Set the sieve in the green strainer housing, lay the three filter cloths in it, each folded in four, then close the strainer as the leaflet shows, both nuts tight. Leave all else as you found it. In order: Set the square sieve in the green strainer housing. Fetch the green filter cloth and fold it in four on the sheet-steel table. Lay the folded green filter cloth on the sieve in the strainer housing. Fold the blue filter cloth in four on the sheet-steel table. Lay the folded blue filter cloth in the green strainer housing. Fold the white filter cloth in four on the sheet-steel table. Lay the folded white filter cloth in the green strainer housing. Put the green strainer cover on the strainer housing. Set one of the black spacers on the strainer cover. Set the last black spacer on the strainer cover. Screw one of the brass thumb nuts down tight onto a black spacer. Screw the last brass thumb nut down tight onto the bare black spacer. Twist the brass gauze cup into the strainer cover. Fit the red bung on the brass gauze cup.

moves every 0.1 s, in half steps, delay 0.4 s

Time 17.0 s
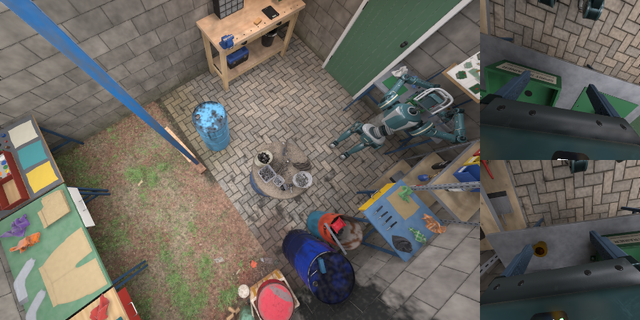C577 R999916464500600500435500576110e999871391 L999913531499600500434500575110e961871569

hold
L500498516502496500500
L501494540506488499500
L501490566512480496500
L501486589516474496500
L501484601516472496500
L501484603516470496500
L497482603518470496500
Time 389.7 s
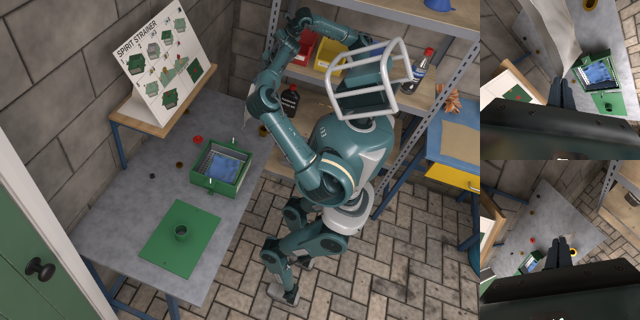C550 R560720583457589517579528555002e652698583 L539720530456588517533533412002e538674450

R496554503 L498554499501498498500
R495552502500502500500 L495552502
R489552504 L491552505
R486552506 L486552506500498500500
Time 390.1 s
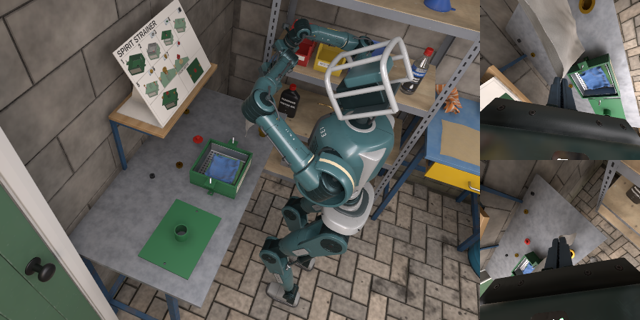C550 R561731584458589516579528554002e655703583 L540731530457589517534533412002e535679451

R478548509e488500503 L480548508501498498500
R472544511 L475546510
R468540511498502499500 L469540514
R464538514 L464538516501498498500
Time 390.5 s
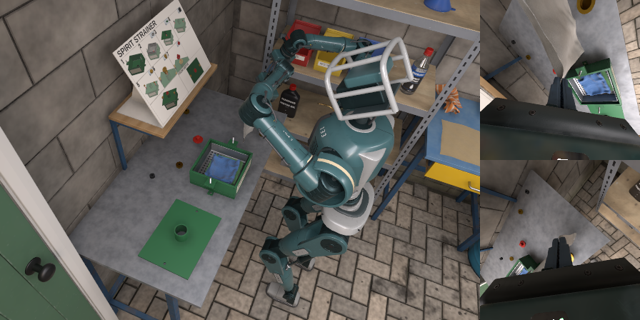C550 R559744585458589517580528553002e656706584 L538744530457589516535533412002e533684452

R462534515 L462536515
R462534515 L462534515
R462534515 L463532517e500520509
R462534515 L463534517500498500500
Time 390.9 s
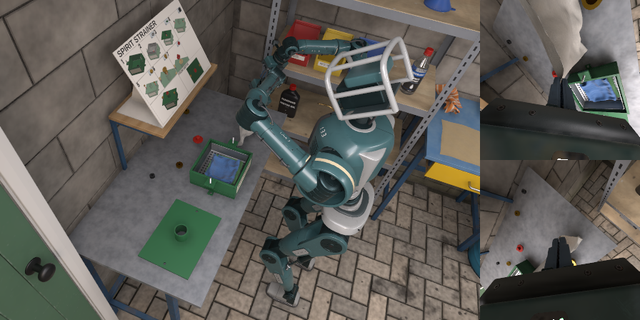C550 R553754587459590516580528552002e651707585 L532754533458589516536533413002e531690454

R464534516499502502500 L462534515
R464536516 L462536515503498499500
R462536515 L464536516
R462534515 L464536516
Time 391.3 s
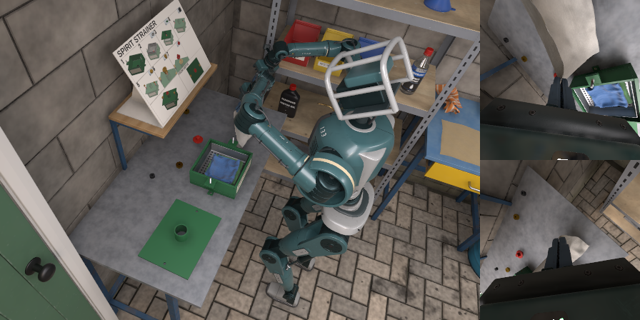C550 R544762590459590516581528552002e643707585 L523762536458589516537533413002e531696455

R462534515 L462534515500498500500
R462534515498502499500e453508493 L461534517501498498500
R459532516e452504490 L461534517
R462532515e456510490 L461532517
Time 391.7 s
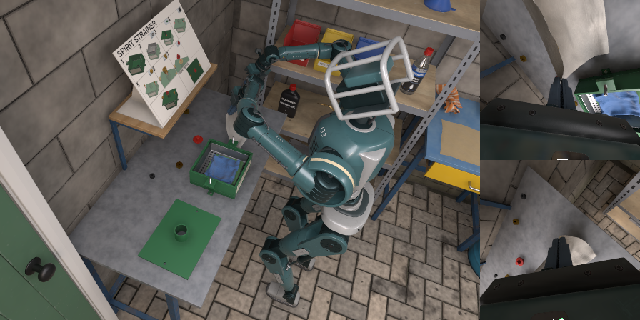C550 R536770594458590516581528552002e634710585 L515770539459590516539533414002e530703457

R464530514e461518490 L464530516500498500500
R467524513 L469526514
R475520510 L475520510
R481514506 L481514506
